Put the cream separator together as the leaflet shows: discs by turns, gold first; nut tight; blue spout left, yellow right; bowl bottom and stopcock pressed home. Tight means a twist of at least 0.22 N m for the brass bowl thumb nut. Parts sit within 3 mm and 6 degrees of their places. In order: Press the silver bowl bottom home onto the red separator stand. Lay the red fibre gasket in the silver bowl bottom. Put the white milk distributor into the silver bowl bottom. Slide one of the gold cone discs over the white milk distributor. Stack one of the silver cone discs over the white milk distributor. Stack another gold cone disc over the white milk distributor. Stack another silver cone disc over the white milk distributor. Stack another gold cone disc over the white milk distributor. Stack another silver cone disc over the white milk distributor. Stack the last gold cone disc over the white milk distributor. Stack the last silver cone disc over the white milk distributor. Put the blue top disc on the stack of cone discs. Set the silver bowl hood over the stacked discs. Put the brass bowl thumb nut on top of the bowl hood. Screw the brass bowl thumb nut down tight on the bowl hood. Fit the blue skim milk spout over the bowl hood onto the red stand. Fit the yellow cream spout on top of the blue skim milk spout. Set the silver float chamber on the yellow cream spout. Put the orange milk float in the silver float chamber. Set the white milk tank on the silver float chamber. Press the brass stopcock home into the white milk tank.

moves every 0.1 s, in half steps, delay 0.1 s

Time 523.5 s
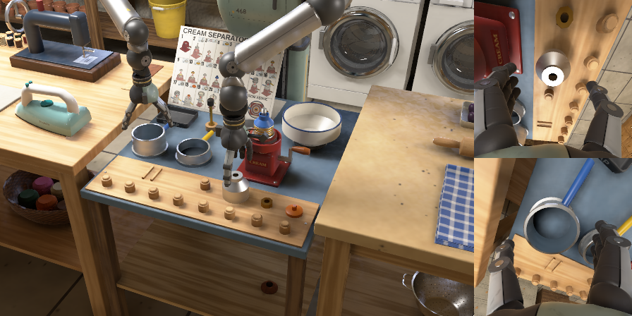C536 R426729623501600500597499523126t500424645i523574646m500574647r477574646e388623677 L497727558500600501468501405115t500567645i523435647m500434646r477435647e558618584

L504528504t500494500i500504500m500506501r500504500
L505554506t500491499i500508499m500509500r500507499e497554491
L504560504t500490500i500510500m500511500r500510500
L504556502t500492500i500510500m500511500r500510500
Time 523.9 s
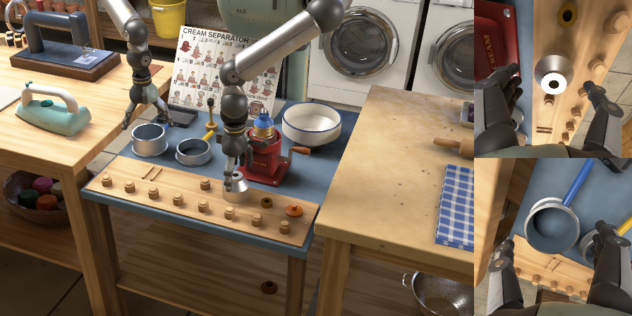C536 R426729623501600500597499523126t500424645i523574646m500574647r477574646e388623677 L498735558500600501468501405100t500560645i523441647m500442647r477441647e557623583

L501542501t500494500i500510500m500511500r500511500
L503530503t500495500i500511500m500511500r500511500
L501514501t500494500i500511500m500511500r500511500
Lt500493500i500505500m500505500r500505500
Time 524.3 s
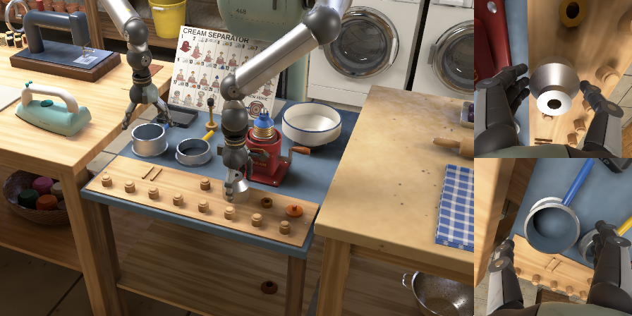C536 R426729623501600500597499523126t500424645i523574646m500574647r477574646e388623677 L498744558500600501468501405079t500553645i523455647m500456647r477455647e556631583

Lt500491500i500505500m500499500r500505500
Lt500499500i500501500m500502500r500501500
Lt500494500i500504500m500508500r500504500
Lt500488499i500507499m500513499r500507499
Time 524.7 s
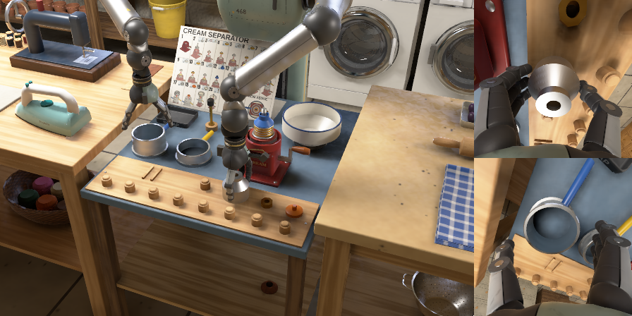C536 R426729623501600500597499523126t500424645i523574646m500574647r477574646e388623677 L498744558500600501468501405076t500550645i523459647m500456647r477459647e556631583

Lt500485499i500508499r500508499
Lt500482498i500510499m500517498r500510499
Lt500482498m500518498r500510499
L503494503
L503480503t500481498
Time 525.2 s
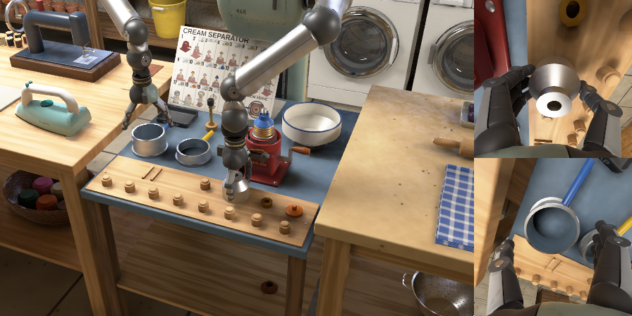C536 R426729623501600500597499523126t500424645i523574646m500574647r477574646e388623677 L498744558500600501468501405074t500549645i523464646m500457647r477463646e556631583

L501460501i500507499r500508499
L503434503
L504416504
L505404509
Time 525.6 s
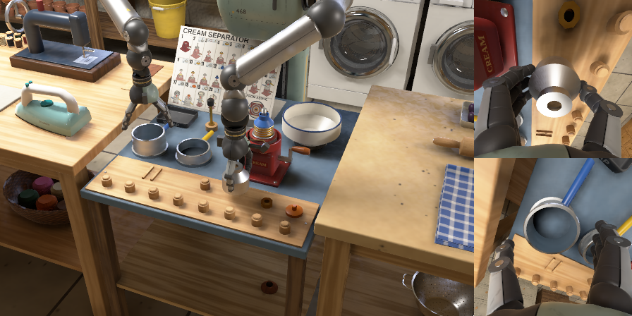C536 R426729623501600500597499523126t500424645i523574646m500574647r477574646e388623677 L498731559500600501468501405074t500549645i523464646m500457647r477463646e559623583

L509400513
L514400517
L518404522e524440514
L520408530e525436518
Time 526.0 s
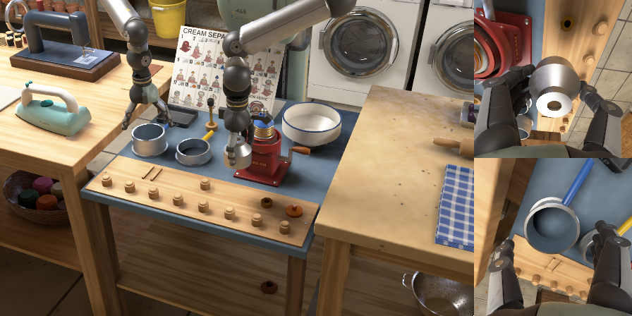C536 R426729623501600500597499523126t500424645i523574646m500574647r477574646e388623677 L500710562500600501468501405074t500549645i523464646m500457647r477463646e566610585

L524408538e530436521
L529414546e537444520
L536422554
L543432564
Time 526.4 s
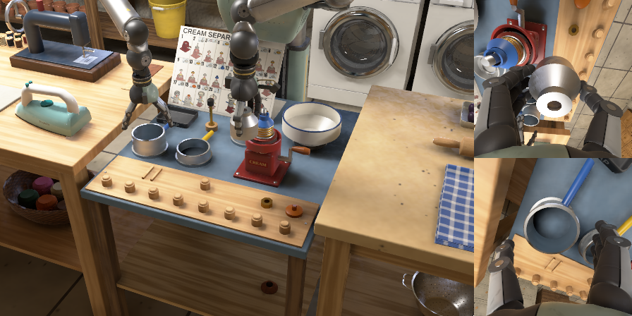C536 R426729623501600500597499523126t500424645i523574646m500574647r477574646e388623677 L506691572500600500468500405074t500549645i523464646m500457647r477463646e576597589

L547448571e552464523
L548470573e549472520
L544488571e543488511
L533502554e530500503
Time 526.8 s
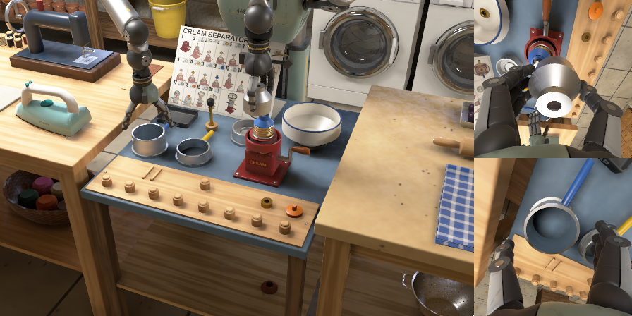C536 R426729623501600500597499523126t500424645i523574646m500574647r477574646e388623677 L516684587500600500468500405074t500549645i523464646m500457647r477463646e587591593

L523508533e517504501
L511506515
hold
hold
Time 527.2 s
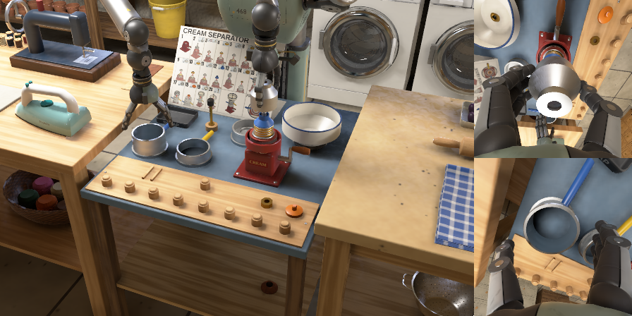C536 R426729623501600500597499523126t500424645i523574646m500574647r477574646e389623677 L519686591500600501468501405074t500549645i523464646m500457647r477463646e590592594

hold
L503516506
L504538507501500499500
L503558506
L501570501
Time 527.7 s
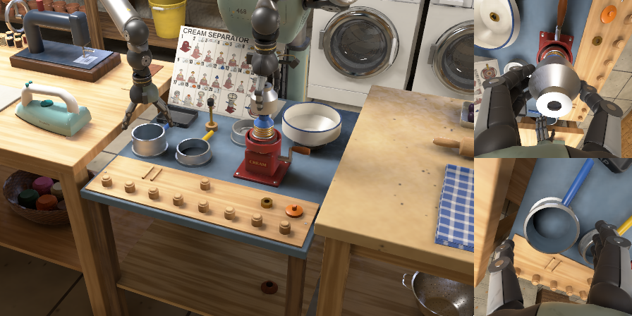C536 R426729623501600500597499523126t500424645i523574646m500574647r477574646e388623677 L519691592501600502468502405074t500549645i523464646m500457647r477463646e588596591

L501576501
L501570501e482536481
L503550503
L503532503
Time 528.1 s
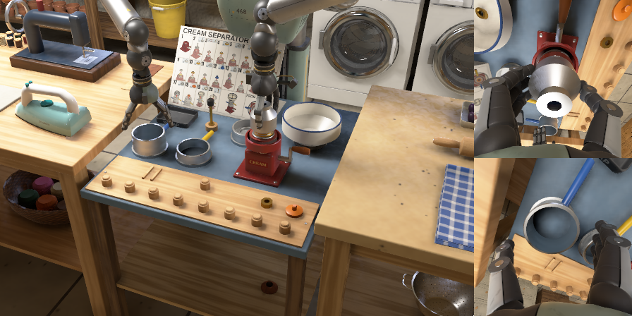C536 R426729623501600500597499523126t500424645i523574646m500574647r477574646e388623677 L519707592501600502468502405074t500549645i523464646m500457647r477463646e585603587

L501514501
hold
hold
hold
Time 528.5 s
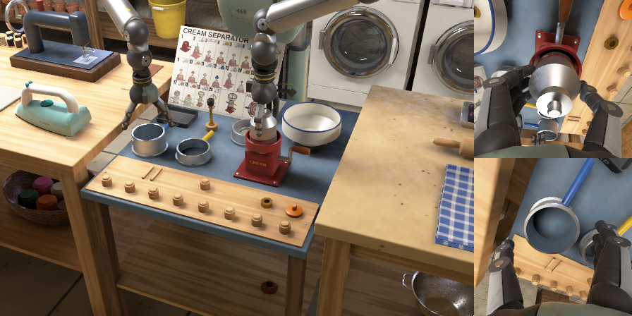C536 R426729623501600500597499523126t500424645i523574646m500574647r477574646e388623677 L519711592501600502468502405074t500549645i523464646m500457647r477463646e584605586

hold
L503500503t500485500i500505500m500513499r500506500
Lt500495500i500502500m500504500r500502500
L501500501t500501500i500499500m500499500r500499500
hold
Li500499500m500499500r500499500
Lt500501500i500499500m500499500r500499500
Lt500503500i500497500m500497500r500497500
L501496501t500507500i500490500m500494500r500491500
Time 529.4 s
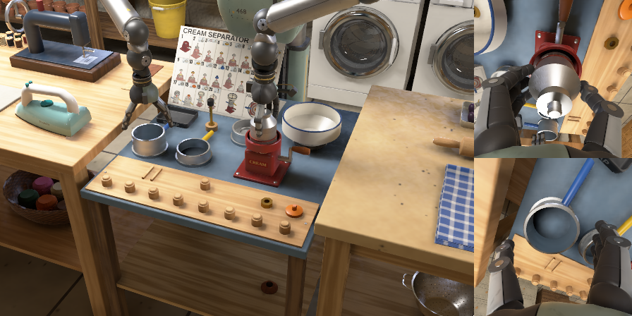C536 R426729623501600500597499523126t500424645i523574646m500574647r477574646e388623677 L519711592501600502468502405079t500551645i523462646m500455647r477461647e584605586

L501480501t500509500i500485500m500491500r500485500
L501460501t500507500i500486500m500492500r500487500
L501436501t500503500
L503422500500498500500t500499500
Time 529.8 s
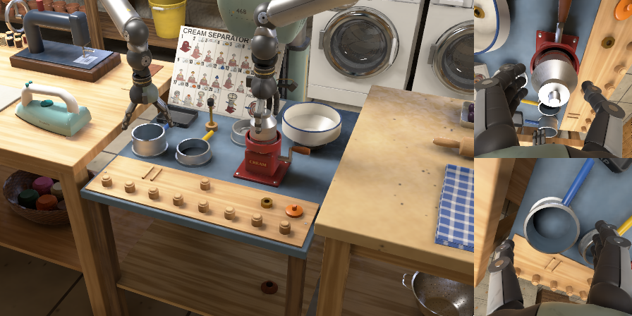C536 R426729623501600500597499523126t500424645i523574646m500574647r477574646e388623677 L519703592501600502468502405096t500559645i523446647m500446647r477447647e587601588

L502422487500490500500t500498500e518458522
L502436473500482500500t500498500
L502462458500474500500
L502488449500466500500
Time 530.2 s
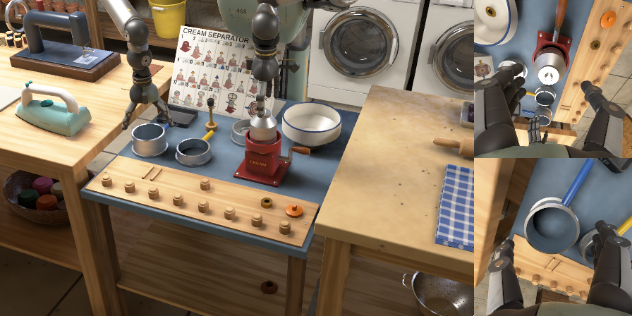C536 R426729623501600500597499523126t500424645i523574646m500574647r477574646e388623677 L519689586500600502480502402094t500557645i523445647m500445647r477446647e590595592

L503500448500464500500
L503502448500466500500
L503508448499466499500
L503516448497464500500
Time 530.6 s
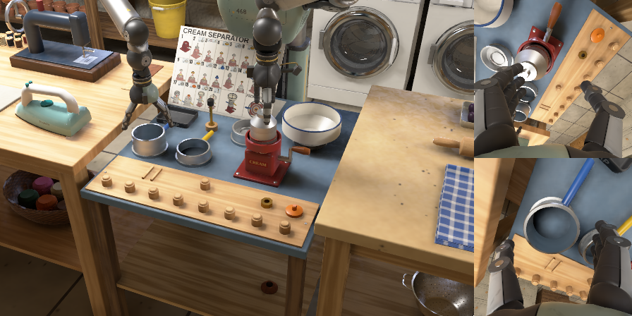C536 R426729623501600500597499523126t500424645i523574646m500574647r477574646e388623677 L519690574500600502507502400094t500557645i523445647m500445647r477446647e589597590

L503528448499466501500
L503540448500466500500e481526485
L503558448500466500500
L502570449497466500500
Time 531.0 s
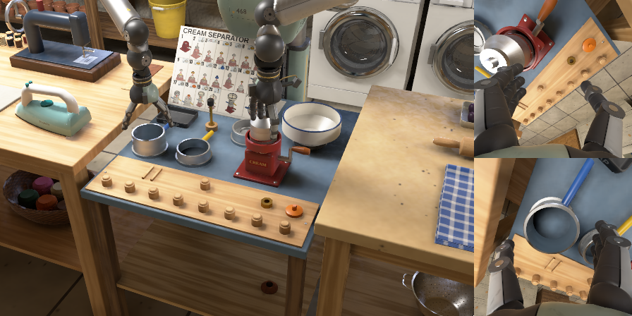C536 R426729623501600500597499523126t500424645i523574646m500574647r477574646e388623677 L520699562500600502533502405094t500557645i523445647m500445647r477446647e586603587

L504582455497468500500
L503588462499472501500
L503596468499476501500
L503596470500480500500e469560485
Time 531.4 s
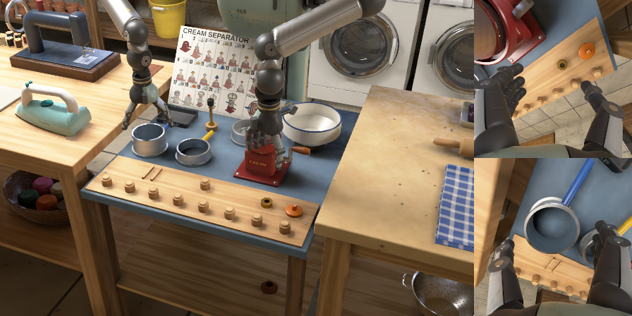C536 R426729623501600500597499523126t500424645i523574646m500574647r477574646e388623677 L520719553499600502553502415094t500557645i523445647m500445647r477446647e581617582

L501588472500482500500e468554489
L501578475499484501500
L503560483499488501500
L502538490499492501500
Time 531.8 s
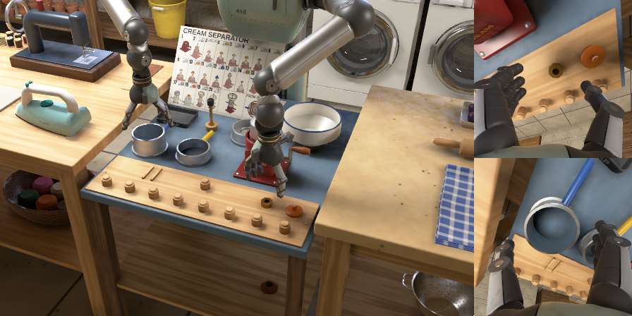C536 R426729623501600500597499523126t500424645i523574646m500574647r477574646e388624678 L520736547499600502562502422094t500557645i523445647m500445647r477446647e576628581

L502516496
L503504500497498500500
hold
L500496503500500500500
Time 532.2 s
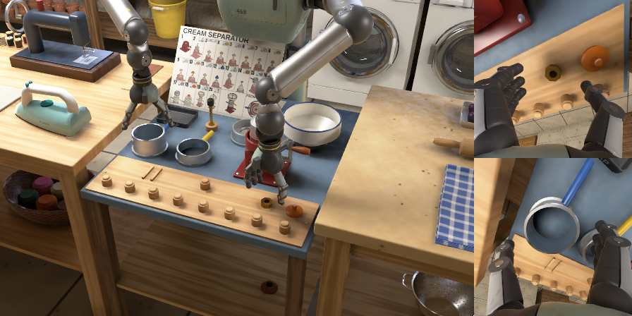C536 R426729623501600500597499523126t500424645i523574646m500574647r477574646e388624678 L520739546499600501564501423094t500557645i523445647m500445647r477446647e576629580

hold
hold
L501508501t500498500i500502500m500501500r500501500
L500518500t500495500i500505500m500504500r500505500
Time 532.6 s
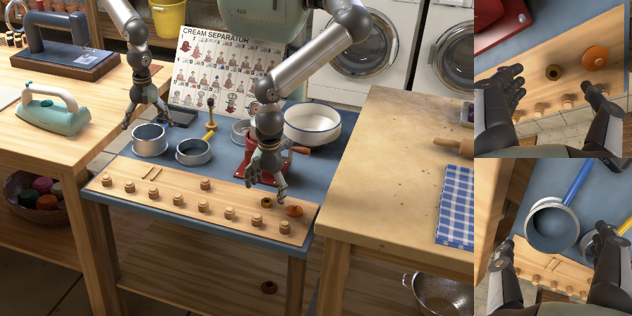C536 R426729623501600500597499523126t500424645i523574646m500574647r477574646e388624677 L520739546499600501564502423094t500556645i523445647m500445647r477446647e576630580

L501520501t500491500i500509500m500508500r500508500
L501518501t500489500i500510500m500510500r500510500
L501518501t500491500i500511500m500511500r500511500
L501516501t500494500i500511500m500511500r500512500
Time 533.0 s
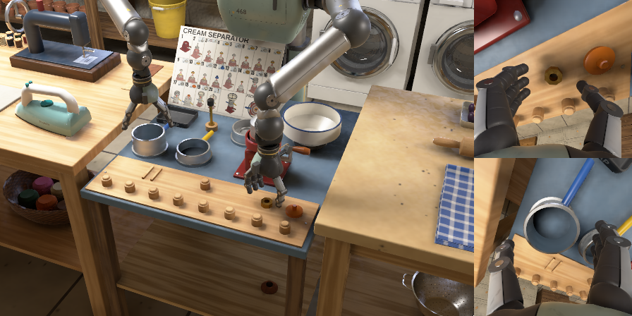C536 R426729623501600500597499523126t500424645i523574646m500574647r477574646e388624677 L520744546499600501564502423074t500547645i523456647m500455647r477456647e574633580

L503514503t500495500i500511500m500511500r500511500
L503514503t500494500i500505500m500505500r500505500
L501512501t500492500i500504500m500505500r500504500
L501510501t500495500
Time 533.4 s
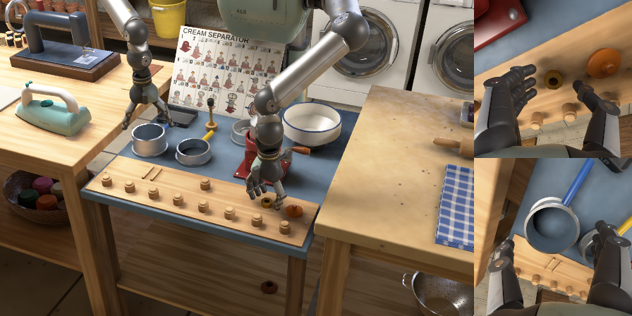C536 R426729623501600500597499523126t500424645i523574646m500574647r477574646e388624677 L520747546499600501564502423059t500541645i523465647m500464647r477465647e574635580

L501506501t500495500
L501504501t500498500
L501502501t500493499i500504499m500504499r500504499
Lt500498500i500501500m500500499r500501500
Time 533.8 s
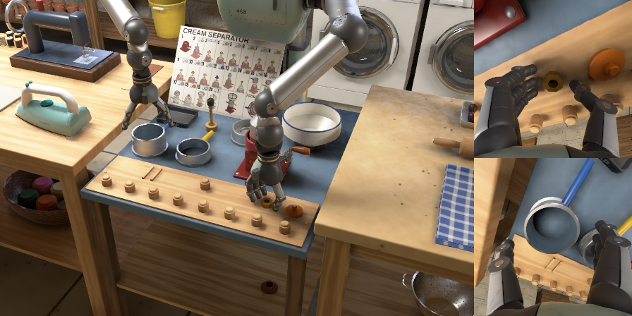C536 R426729623501600500597499523126t500424645i523574646m500574647r477574646e388624677 L520749546499600501564502423051t500536645i523467646m500467647r477468647e573636580

Lr500499500
hold
Lt500498500i500502500m500502500r500502500
Lt500495500i500505500m500506500r500506500
Lt500491500i500508500m500509500r500509500
Lt500489500i500510500m500510500r500511500
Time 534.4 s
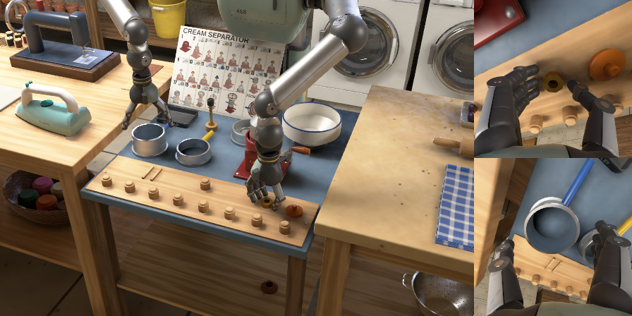C536 R426729623501600500597499523126t500424645i523574646m500574647r477574646e388624677 L520749546499600501564502423041t500531645i523472647m500472646r477472647e573636580

Lt500488500i500511500m500511500r500511500
Lt500488500i500511500m500511500r500510500
Lt500498499i500500499m500500499r500500499
Lt500493497i500499499m500504498r500500499
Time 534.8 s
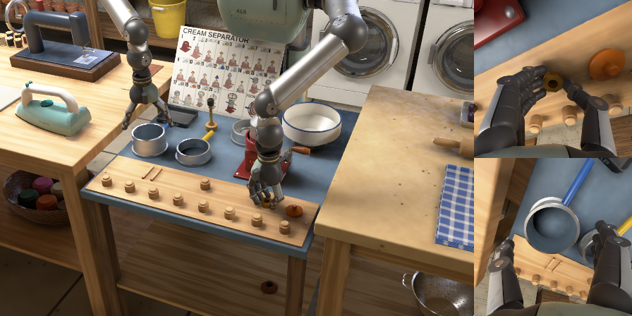C536 R426729623501600500597499523126t500424645i523574646m500574647r477574646e388624677 L520748546499600501564502423030t500524646i523483646m500477647r477483646e573636580

Lt500488494i500501498m500507497r500502498
Lt500488495m500509497
L501496501t500487496i500506499m500513497r500505499
L501478501t500489497
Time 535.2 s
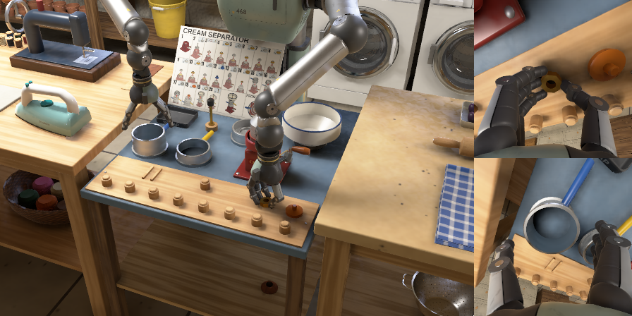C536 R426729623501600500597499523126t500424645i523574646m500574647r477574646e388624677 L520749546499600501564502423028t500520643i523484645m500474647r477485645e573636580

L501456501t500490497m500515496
L501430504500498500500i500503499m500518495r500502499
L501408510500496500500t500489496i500503499r500502499e515442505
L499396517500494500500
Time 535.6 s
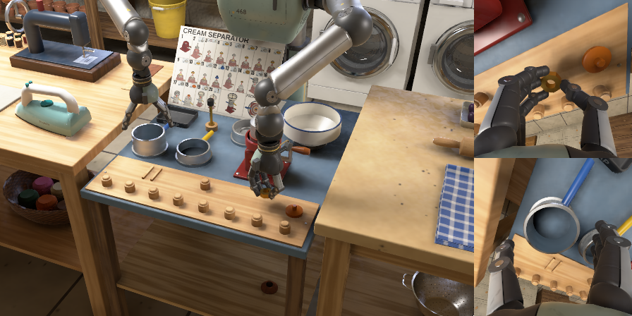C536 R426729623501600500597499523126t500424645i523574646m500574647r477574646e388624678 L520735547499600501565502424028t500520644i523486645m500474647r477487644e577627581

L501396524500492500500
L500398533500486500500
L500400541500484500500
L499404552501480499500e524452514
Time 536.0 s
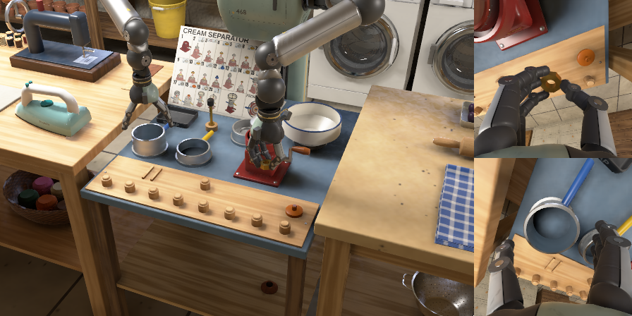C536 R426729623501600500597499523126t500424645i523574646m500574647r477574646e388624678 L519713554498600500572501430028t500520644i523486645m500474647r477487644e584615583

L501412559501476499500e516444518
L499420566500472500500e515440522
L499424578501470501500e515438527
L498440583503468500500e512448524
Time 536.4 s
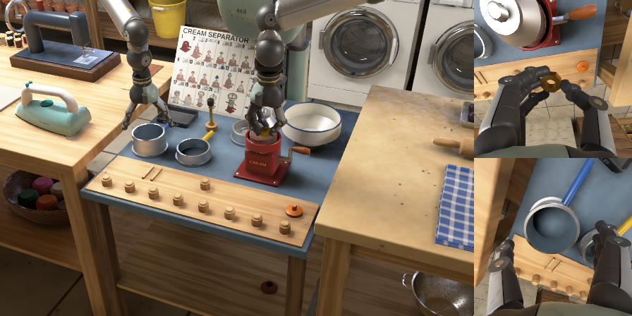C536 R426729623501600500597499523126t500424645i523574646m500574647r477574646e388624677 L519695568498600500584502446028t500520644i523486645m500474647r477488644e589602588

L500456588501464499500e511466517
L500478585500466500500e508486509
L499494578500468500500e504486507
L499504558501476501500e494482508
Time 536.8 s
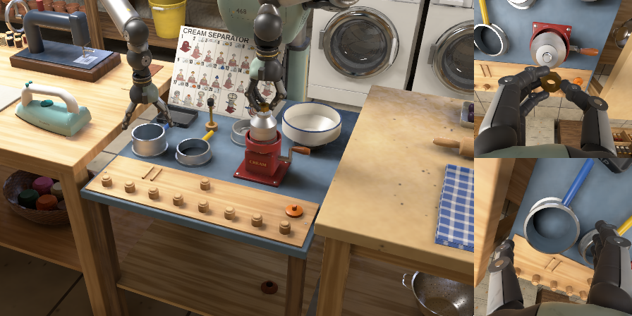C536 R426729623501600500597499523126t500424645i523574646m500574647r477574646e388624677 L519689586498600500595501469028t500520644i523486645m500474647r477488644e591596591

L499506540503484500500e493488504
L501504521t500489497m500518495r500500501
hold
hold
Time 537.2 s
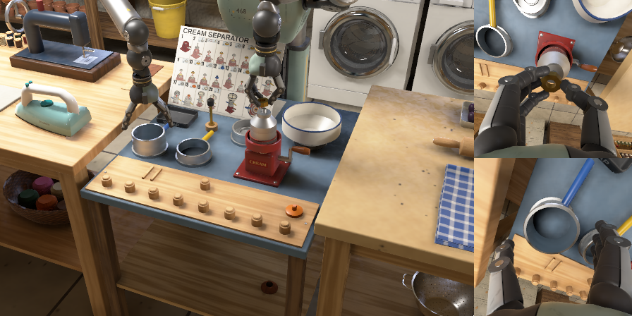C536 R426729623501600500597499523126t500424645i523574646m500574647r477574646e388623677 L519690591499600501597502476028t500520644i523486645m500475647r477487645e591594592

hold
L507502499500500506500
L510508499500498511500
L510516499501500510500
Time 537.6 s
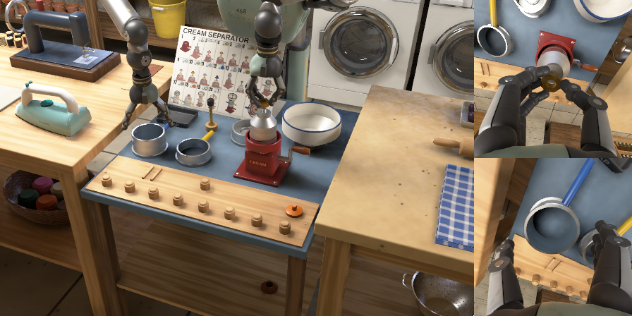C536 R426729623501600500597499523126t500424645i523574646m500574647r477574646e388623677 L520691591495600501597505476028t500520645i523486645m500475647r477487645e595596592

L507522499
L501514501
L499504501
L501500501
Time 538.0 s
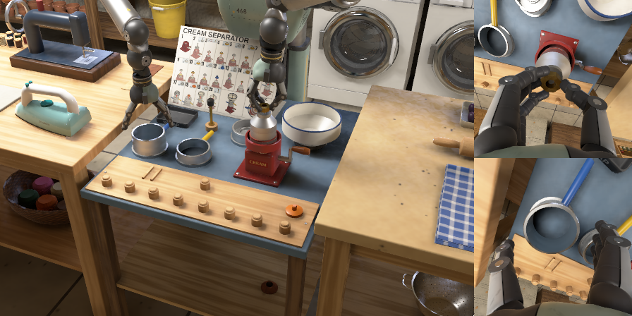C536 R426729623501600500597499523126t500424645i523574646m500574647r477574646e389623677 L520695591493600501597507476028t500520644i523486645m500474647r477487645e596598591

hold
Lt500491497i500501500m500514496
L497500503499506493500t500492498m500513496r500499500
L493500504496518487500t500494498i500499500
L494500503496550490500t500494498m500512496r500498500
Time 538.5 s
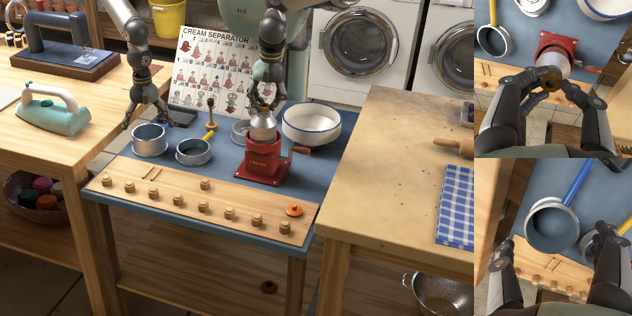C536 R426729623501600500597499523126t500424645i523574646m500574647r477574646e389623677 L520695591496600501596504473028t500521645i523486645m500475647r477487645e591597591

L497500503497586497500t500494498m500512497r500499500e479484506
L500500503499604499500
L501500504500606500500t500493498
L500500503500606500500i500499500r500499500e493488507
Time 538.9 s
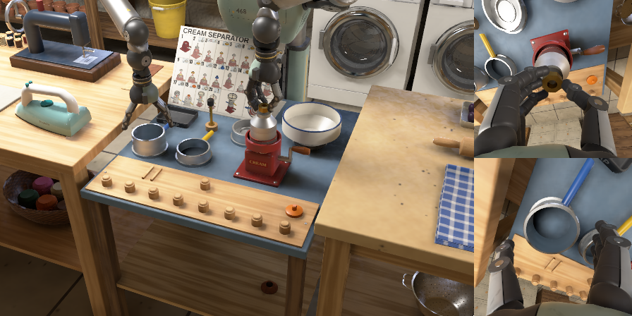C536 R426729623501600500597499523126t500424645i523574646m500574647r477574646e389623677 L519695591500600500561500421029t500523645i523485645m500477646r477486645e588594592

L501500501500604500500t500493498m500510497
L503500503500604500500
L503500503500604500500e493486507
L503500503500604500500
